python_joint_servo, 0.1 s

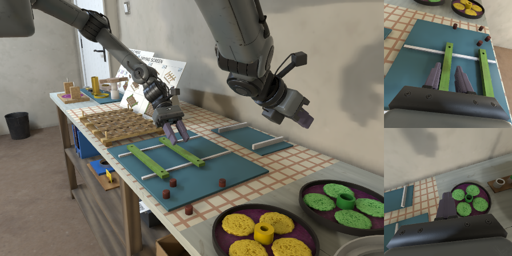R joints 89 69 -123 106 -4 -37 -74, 599 -395 210, 82 -7 -57, -8 -100 0, 0. L joints 66 30 -112 84 -11 13 -125, 465 -20 64, 5 -78 -62, -100 -6 0, 36. Torso joints 512. Base. Camera 50 -813 418, 48 81 -33, 86 -50 0
right.servo_j([1.551, 1.207, -2.155, 1.859, -0.062, -0.653, -1.292])
right.gripper.move(0.000)
left.servo_j([1.149, 0.522, -1.955, 1.473, -0.199, 0.229, -2.185])
left.gripper.move(0.036)
torso.move(0.512)
base.move(0.000, 0.000, 0.000)

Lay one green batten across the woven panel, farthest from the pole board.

right.servo_j([1.550, 1.207, -2.155, 1.860, -0.061, -0.655, -1.292])
left.servo_j([1.120, 0.498, -1.960, 1.421, -0.183, 0.247, -2.201])
